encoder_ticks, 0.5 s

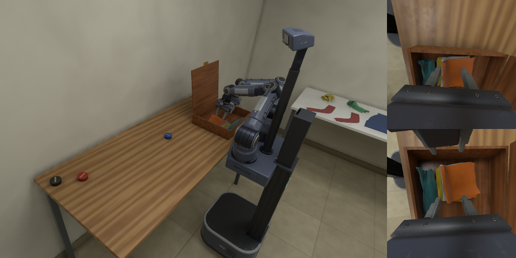R joints 76 55 92 121 -68 72 -50, 387 -254 154, 14 26 -96, 99 1 15, 51. L joints -89 76 -68 93 -126 -61 100, 387 -132 152, 15 -1 -99, 99 0 15, 50. Torso joints 591. Base. Camera -237 1274 1006, 43 -72 -55, -81 -57 11
2915,2677,3091,3419,1273,2864,1480,51,1032,2912,1276,3108,614,1354,3187,50,591,0,0,2048

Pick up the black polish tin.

2890,2665,3108,3382,1317,2910,1475,51,1055,2884,1262,3093,590,1307,3175,50,591,0,0,2048
